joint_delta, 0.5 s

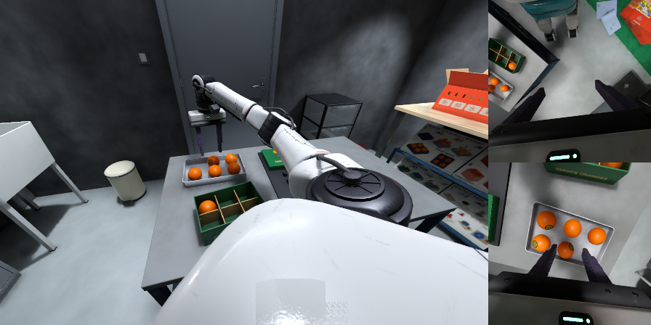R joints 73 60 -47 58 -111 109 -147, 494 -561 109, 1 3 -100, 67 74 2, 64. L joints 152 -6 -139 44 -15 110 -146, 438 47 440, 0 0 -100, 0 100 0, 128. Torso joints 349. Base. Head -64 35. Camera 108 -79 475, 35 -73 -58, -90 -43 0

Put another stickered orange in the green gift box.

R527465477405458469446500 L500500500499500501500500 B500500500
